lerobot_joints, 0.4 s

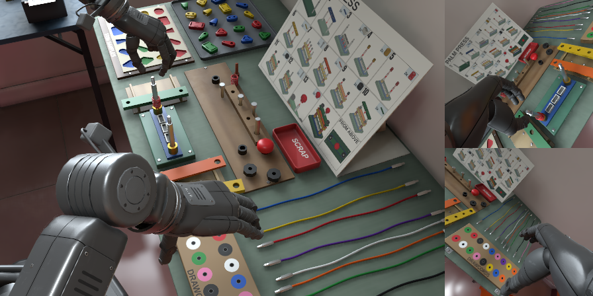R joints 126 73 -94 128 -96 74 -137, 438 -256 246, 0 0 -100, 97 25 0, 96, tips 15 -12 123, 21 106 124, 4 106 125, -13 107 122, -28 104 102. L joints 129 73 -117 131 72 -57 44, 445 243 158, 1 0 -100, -94 35 -1, 29, tips 15 -25 125, 24 -69 125, 6 -69 125, -10 -40 66, -22 -40 60. Torso joints 175. Camera 377 -574 784, 18 64 -74, 96 -28 -1
{"right_j1.pos": 126.3, "right_j2.pos": 73.3, "right_j3.pos": -93.9, "right_j4.pos": 128.2, "right_j5.pos": -95.7, "right_j6.pos": 74.4, "right_j7.pos": -136.8, "right_grip.pos": 100, "right_thumb_x.pos": 15.0, "right_thumb_y.pos": -12.0, "right_thumb_z.pos": 123.1, "right_index_x.pos": 21.1, "right_index_y.pos": 105.6, "right_index_z.pos": 124.2, "right_middle_x.pos": 3.9, "right_middle_y.pos": 106.3, "right_middle_z.pos": 125.3, "right_ring_x.pos": -12.5, "right_ring_y.pos": 106.7, "right_ring_z.pos": 121.6, "right_little_x.pos": -28.2, "right_little_y.pos": 104.4, "right_little_z.pos": 102.2, "left_j1.pos": 129.4, "left_j2.pos": 72.9, "left_j3.pos": -116.5, "left_j4.pos": 130.9, "left_j5.pos": 72.3, "left_j6.pos": -56.8, "left_j7.pos": 43.9, "left_grip.pos": 31, "left_thumb_x.pos": 15.0, "left_thumb_y.pos": -24.5, "left_thumb_z.pos": 124.5, "left_index_x.pos": 24.2, "left_index_y.pos": -69.0, "left_index_z.pos": 125.3, "left_middle_x.pos": 6.2, "left_middle_y.pos": -68.8, "left_middle_z.pos": 125.3, "left_ring_x.pos": -9.8, "left_ring_y.pos": -40.2, "left_ring_z.pos": 65.9, "left_little_x.pos": -21.7, "left_little_y.pos": -39.6, "left_little_z.pos": 59.6, "t1.pos": 174.6}

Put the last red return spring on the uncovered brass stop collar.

{"right_j1.pos": 126.1, "right_j2.pos": 73.3, "right_j3.pos": -94.1, "right_j4.pos": 128.2, "right_j5.pos": -95.9, "right_j6.pos": 74.2, "right_j7.pos": -136.8, "right_grip.pos": 100, "right_thumb_x.pos": 14.9, "right_thumb_y.pos": -12.0, "right_thumb_z.pos": 123.1, "right_index_x.pos": 21.1, "right_index_y.pos": 105.6, "right_index_z.pos": 124.3, "right_middle_x.pos": 3.9, "right_middle_y.pos": 106.3, "right_middle_z.pos": 125.3, "right_ring_x.pos": -12.6, "right_ring_y.pos": 106.7, "right_ring_z.pos": 121.6, "right_little_x.pos": -28.2, "right_little_y.pos": 104.3, "right_little_z.pos": 102.2, "left_j1.pos": 127.5, "left_j2.pos": 67.2, "left_j3.pos": -116.1, "left_j4.pos": 113.3, "left_j5.pos": 86.9, "left_j6.pos": -50.0, "left_j7.pos": 20.4, "left_grip.pos": 31, "left_thumb_x.pos": 14.3, "left_thumb_y.pos": -24.3, "left_thumb_z.pos": 124.5, "left_index_x.pos": 24.2, "left_index_y.pos": -69.1, "left_index_z.pos": 125.3, "left_middle_x.pos": 6.2, "left_middle_y.pos": -68.1, "left_middle_z.pos": 125.2, "left_ring_x.pos": -9.8, "left_ring_y.pos": -40.1, "left_ring_z.pos": 65.4, "left_little_x.pos": -21.5, "left_little_y.pos": -39.5, "left_little_z.pos": 59.7, "t1.pos": 175.6}
